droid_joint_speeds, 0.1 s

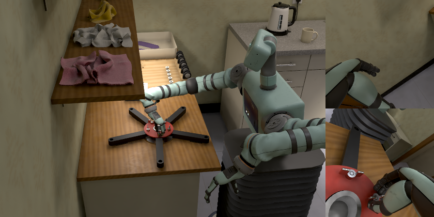R joints 52 46 -33 79 138 -122 -46, 488 -219 60, 0 -1 -100, -53 85 -1, 21, tips 13 22 104, 20 57 106, 6 56 105. L joints 64 142 -57 125 -82 51 -172, 361 470 311, 0 0 -100, -98 -18 0, 81, tips 13 10 103, 18 -89 104, 3 -90 105. Torso joints 213. Base. Camera 629 1225 1123, -9 -84 -54, -99 11 0

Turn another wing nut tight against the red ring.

[-0.48, 0.15, 0.37, 0.58, -0.78, 1.02, 0.68, 0.74, 0.000, 0.000, 0.000, 0.000, 0.000, 0.000, 0.000, 0.000, 0.000, 0.00, 0.00, 0.00, 0.00, 0.00, 0.00, 0.00, 0.00, 0.000, 0.000, 0.000, 0.000, 0.000, 0.000, 0.000, 0.000, 0.000, 0.001, 0.000, 0.000, 0.00]
